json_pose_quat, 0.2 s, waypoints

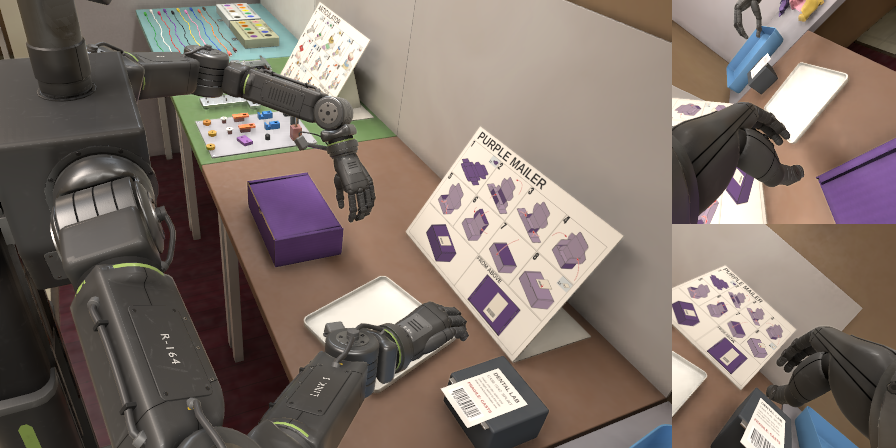R 492 -281 183, 61 16 -78, 75 19 63, 27, tips 12 20 105, 17 59 105, 3 59 105, -11 60 102, -23 61 92. L 520 116 140, 3 2 -100, -10 99 2, 37, tips 13 -14 104, 18 -64 105, 4 -64 105, -10 -64 102, -23 -66 92. Base. Camera 92 -739 807, 34 73 -59, 92 -39 6
{"right": {"position": [0.492, -0.281, 0.183], "rotation": [0.204, 0.578, 0.744, 0.266], "gripper": 0.027, "thumb": [0.012, 0.020, 0.105], "index": [0.017, 0.059, 0.105], "middle": [0.003, 0.059, 0.105], "ring": [-0.011, 0.060, 0.102], "little": [-0.023, 0.061, 0.092]}, "left": {"position": [0.520, 0.116, 0.140], "rotation": [0.017, -0.051, 0.999, 0.009], "gripper": 0.037, "thumb": [0.013, -0.014, 0.104], "index": [0.018, -0.064, 0.105], "middle": [0.004, -0.064, 0.105], "ring": [-0.010, -0.064, 0.102], "little": [-0.023, -0.066, 0.092]}, "base": [0.000, 0.000, 0.000]}

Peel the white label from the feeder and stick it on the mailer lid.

{"right": {"position": [0.488, -0.314, 0.179], "rotation": [0.261, 0.583, 0.691, 0.338], "gripper": 0.026, "thumb": [0.013, 0.019, 0.105], "index": [0.017, 0.058, 0.105], "little": [-0.023, 0.062, 0.092]}, "left": {"index": [0.018, -0.065, 0.105]}}
